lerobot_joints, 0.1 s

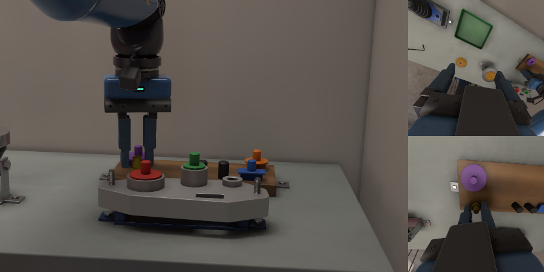R joints 25 10 73 0 -83 -25, 450 -389 46, 0 0 -100, 0 -100 0, 25. L joints -32 32 80 0 -113 32, 531 -68 273, 0 0 -100, 0 -100 0, 94. Torso joints 831. Camera -465 -317 293, 96 -18 -23, -18 -98 3
{"right_j1.pos": 25.0, "right_j2.pos": 9.8, "right_j3.pos": 73.4, "right_j4.pos": 0.0, "right_j5.pos": -83.3, "right_j6.pos": -24.9, "right_grip.pos": 26, "left_j1.pos": -32.2, "left_j2.pos": 32.3, "left_j3.pos": 80.3, "left_j4.pos": 0.0, "left_j5.pos": -112.6, "left_j6.pos": 32.2, "left_grip.pos": 100, "t1.pos": 831.1}

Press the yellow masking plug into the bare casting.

{"right_j1.pos": 25.1, "right_j2.pos": 9.8, "right_j3.pos": 73.4, "right_j4.pos": 0.0, "right_j5.pos": -83.2, "right_j6.pos": -24.9, "right_grip.pos": 0, "left_j1.pos": -32.2, "left_j2.pos": 32.3, "left_j3.pos": 80.2, "left_j4.pos": 0.0, "left_j5.pos": -112.6, "left_j6.pos": 32.2, "left_grip.pos": 100, "t1.pos": 831.1}
